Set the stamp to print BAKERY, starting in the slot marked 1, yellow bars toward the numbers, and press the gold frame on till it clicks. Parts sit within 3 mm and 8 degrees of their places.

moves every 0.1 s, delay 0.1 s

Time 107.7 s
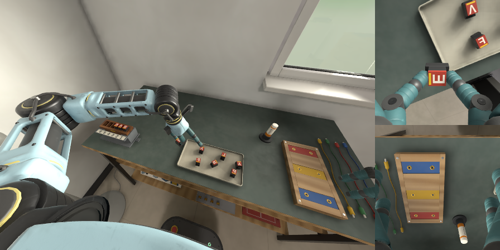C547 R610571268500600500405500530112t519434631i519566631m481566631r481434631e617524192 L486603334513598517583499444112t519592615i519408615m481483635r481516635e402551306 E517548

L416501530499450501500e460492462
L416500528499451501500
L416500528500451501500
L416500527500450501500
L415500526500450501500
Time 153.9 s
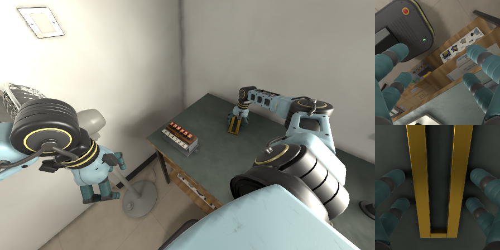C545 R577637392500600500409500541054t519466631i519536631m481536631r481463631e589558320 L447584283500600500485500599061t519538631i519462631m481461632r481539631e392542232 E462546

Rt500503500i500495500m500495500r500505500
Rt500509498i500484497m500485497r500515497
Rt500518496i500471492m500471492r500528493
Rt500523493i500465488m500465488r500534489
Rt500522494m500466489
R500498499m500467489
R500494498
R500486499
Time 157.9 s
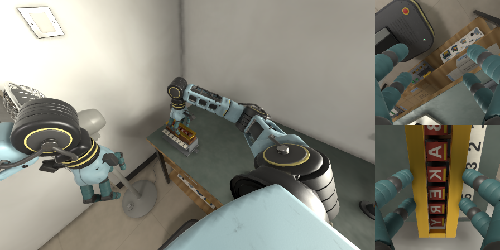C545 R490612361500600499435500424049t519468630i519533631m481533631r481467630e559573331 L448584283500600500485500599061t519538631i519462631m481461632r481539631e392542232 E462546

R500504499
R500505498
R500505498
R500506498
R500506499
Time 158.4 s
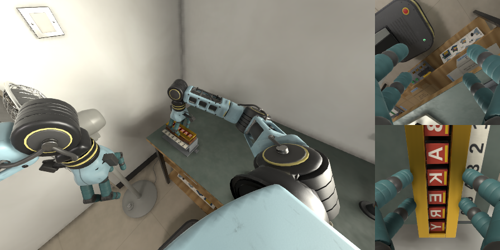C545 R490615360500600499435500424049t519468630i519533631m481533631r481467630e559574331 L448584283500600500485500599061t519538631i519462631m481461632r481539631e392542232 E462546

R500506499
R500505499
R500504498
R500505498
R500507498
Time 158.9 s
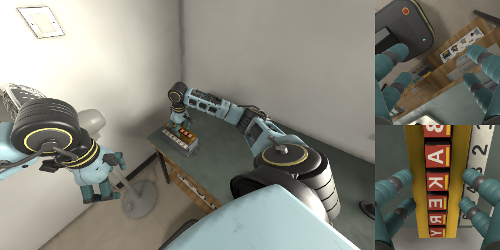C545 R490617361500600500435500424049t519468630i519533631m481533631r481467630e559575331 L448584283500600500485500599061t519538631i519462631m481461632r481539631e392542233 E462546

R500508499
R500510499
R500512499
R500514499
R501515499
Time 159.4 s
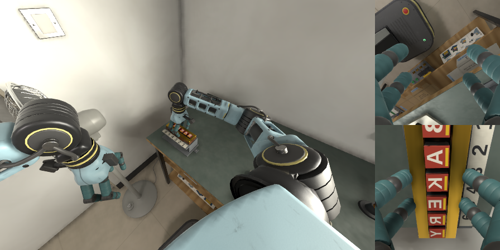C545 R490618362500600500435500424049t519467630i519533630m481532630r481467630e559575332 L447584283500600500485500599061t519538631i519462631m481461632r481539631e392542233 E462546

R500500500500500500500
hold
hold
hold
hold
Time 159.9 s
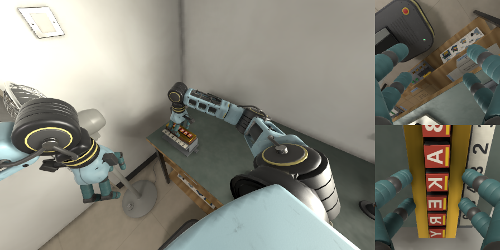C545 R490617361499600500435500424049t519467630i519533630m481532630r481467630e559575331 L447584283500600500485500599061t519538631i519462631m481461632r481539631e392542233 E462546

hold
R500499499
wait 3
Rt500516496i500474493m500474493r500526493
Rt500506500i500491499m500491499r500509499
Rt500499500i500501500m500501500r500499500
Rt500497500i500503500m500503500r500497500
Rt500495500i500504500m500504500r500495500
Rt500492500i500508500m500509500r500492500
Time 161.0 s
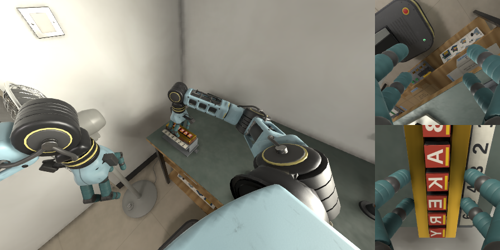C545 R490617361500600500435500424056t519464630i519536631m481536631r481463631e559575331 L448584283500600500485500599061t519538631i519462631m481461632r481539631e392542232 E462546

Rr500494500
Rt500497500i500505500m500505500
Rt500499501i500502500
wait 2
R501497498
R501492497
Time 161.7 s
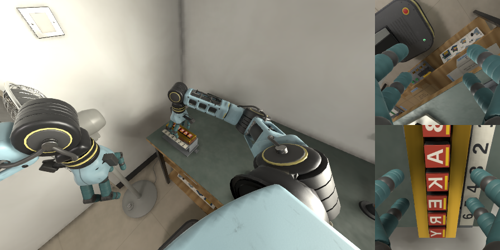C545 R490617361500600500435500424069t519457631i519542631m481542631r481458631e560575331 L448584283500600500485500599061t519538631i519462631m481461632r481539631e392542232 E462546

R501479497500500499500
R501465497e497486507
R500454493e499475510
R501449488e503468510
R502449483e504465509
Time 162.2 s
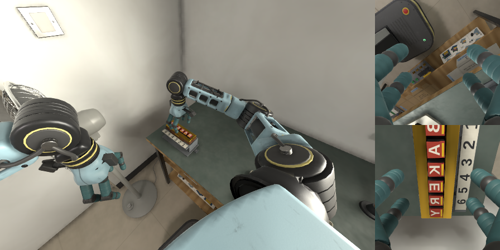C545 R490602359500600500435500424069t519457631i519542631m481542631r481458631e560567334 L448584283500600500485500599061t519538631i519462631m481461632r481539631e392542232 E462546

R502453481e503468507
R502466485e503478504
R501479490e502486502
R500490494
R500496497
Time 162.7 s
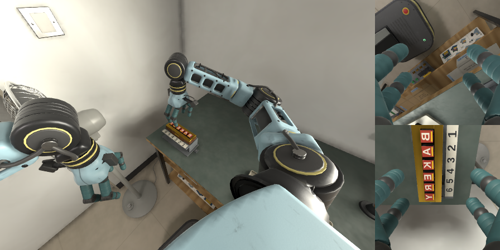C545 R491588353500600500434500424069t519457631i519542631m481542631r481458631e561557336 L448584283500600500485500599061t519538631i519462631m481461632r481539631e392542232 E462546

R500499498
hold
hold
hold
hold
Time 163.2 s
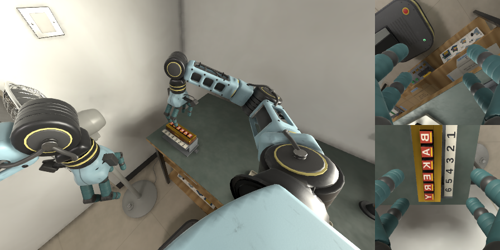C545 R491588353500600500435500424069t519457631i519542631m481542631r481458631e561557336 L448584283500600500485500599061t519538631i519462631m481461632r481539631e392542232 E462546

hold
hold
hold
hold
hold
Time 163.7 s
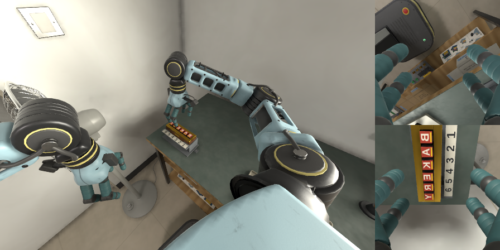C545 R491588353500600500435500424069t519457631i519542631m481542631r481458631e561557335 L448584283500600500485500599061t519538631i519462631m481461632r481539631e392542232 E462546

done
